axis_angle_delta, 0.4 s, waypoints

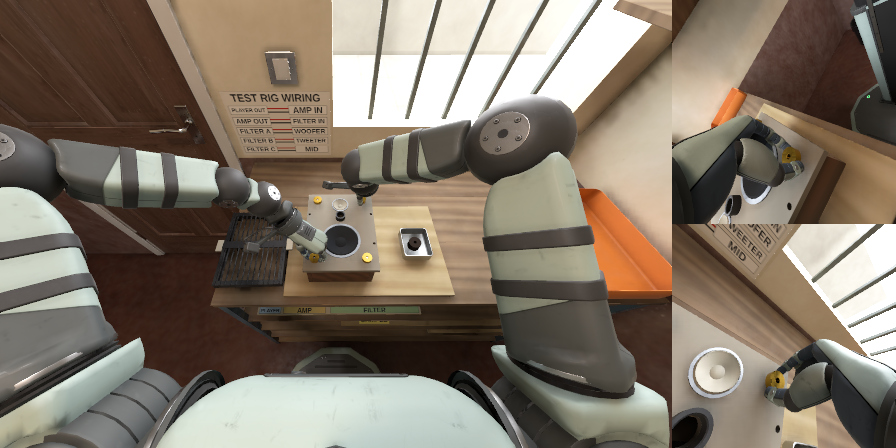R 575 -76 126, 1 0 -100, 94 -34 1, 11, tips 12 23 104, 13 56 105, 5 37 54, -9 36 48. L 379 57 125, 1 1 -100, 29 96 1, 10, tips 14 -25 104, 12 -56 105, 6 -38 53, -8 -36 47. Base. Head 0 55. Camera 126 2 636, 57 0 -82, 0 -100 0

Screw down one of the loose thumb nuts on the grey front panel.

right position: 0.1 0.1 0.0; rotation: 0.01 0.01 -1.00 30.7; gripper: 0.0; thumb: 0.3 1.4 -0.4; index: 0.1 -1.0 -0.3; middle: 0.0 0.0 -0.1
left position: 0.2 -0.1 0.0; rotation: -0.01 0.02 -1.00 30.2; gripper: 0.0; thumb: -0.2 -1.3 -0.4; index: 0.2 1.3 -0.4; middle: 0.0 0.0 0.0; ring: 0.0 -0.1 -0.1
base: 0.0 0.0 0.0
